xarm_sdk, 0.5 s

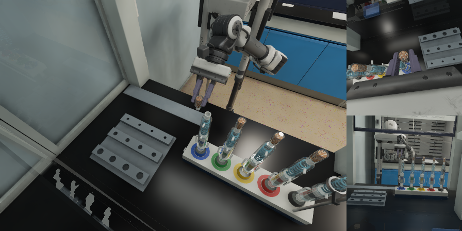R 833 139 435, 71 0 -71, 0 -100 0, 24. Base. Camera 1169 265 862, -47 -32 -82, -51 86 -4
arm.set_servo_cartesian([832.8, 139.0, 434.8, 180.0, -45.0, 0.2])
arm.set_gripper_position(182)
base.move(0.0, 0.0, 0.0)

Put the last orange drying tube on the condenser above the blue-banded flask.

arm.set_servo_cartesian([832.2, 175.9, 442.8, 180.0, -45.1, -0.3])
arm.set_gripper_position(157)
base.move(-0.2, 0.1, 0.0)
